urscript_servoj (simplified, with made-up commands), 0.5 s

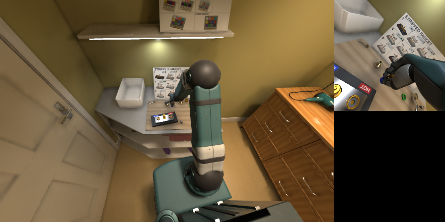R joints 4 34 114 -6 0, 613 -20 127, 0 0 -100, 100 -6 1, 2, tips 16 38 124, 24 54 125, 6 56 125. Torso joints 655. Base. Head -12 52. Camera 14 157 821, 61 -13 -78, -21 -98 0
servoj([0.0626, 0.6008, 1.9937, -0.1041, -0.0066])
rq_move(251)
set_thumb([0.016, 0.038, 0.124])
set_index([0.024, 0.054, 0.125])
set_middle([0.006, 0.056, 0.125])
set_torso([0.655])
set_base([0.000, 0.000, 0.0000])
set_head([-0.2110, 0.9003])

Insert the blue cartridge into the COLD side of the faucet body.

servoj([-0.1412, 0.4954, 2.1500, -0.1450, 0.0003])
rq_move(255)
set_thumb([0.016, 0.044, 0.122])
set_index([0.023, 0.052, 0.124])
set_middle([0.006, 0.053, 0.124])
